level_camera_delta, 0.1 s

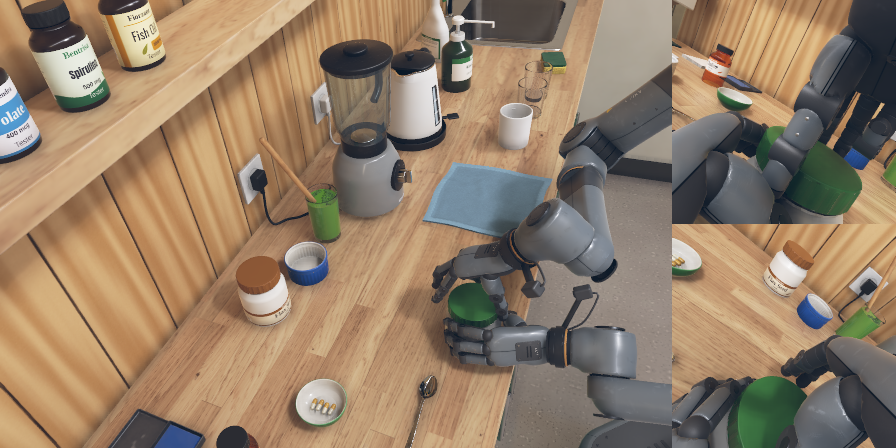R 150 730 613, -2 100 1, -88 -2 48, 96, tips 20 -10 123, 29 105 124, 6 106 125, -13 40 67. L 153 772 607, -48 38 79, 88 15 45, 87, tips 20 11 122, 28 -93 125, 6 -93 126, -16 -90 120. Camera 1721, -7 65 76, 99 11 0

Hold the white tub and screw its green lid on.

R504501498500465498500t495475488i499500500m500500500r500500500 L497501502500500499485t500457503i498524499m500527495r500507500
